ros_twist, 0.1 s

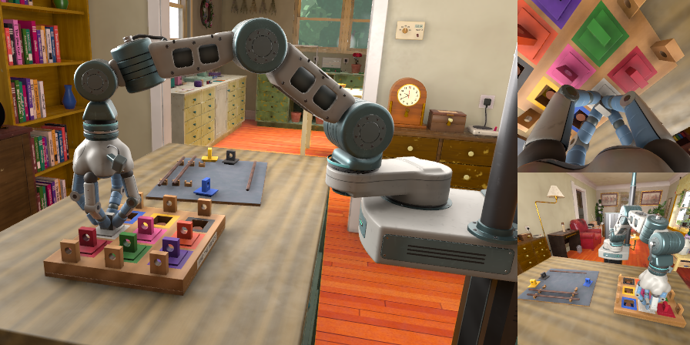R 660 284 58, 0 0 -100, 100 3 0, 22, tips 0 -20 156, 8 0 156, 0 21 156, -11 0 156. Base. Camera 230 978 396, 19 -94 -29, -98 -21 4

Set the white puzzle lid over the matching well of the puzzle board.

twist: {linear: {x: -0.003, y: -0.010, z: -0.001}, angular: {x: 0.00, y: 0.00, z: 0.00}}
gripper: {position: 0.009}
thumb: {thumb_x: 0.000, thumb_y: -0.041, thumb_z: 0.010}
index: {index_x: 0.050, index_y: 0.010, index_z: 0.020}
middle: {middle_x: 0.000, middle_y: 0.051, middle_z: 0.020}
ring: {ring_x: -0.051, ring_y: 0.010, ring_z: 0.020}
cmd_vel: {linear: {x: 0.000, y: 0.000}, angular: {z: 0.00}}
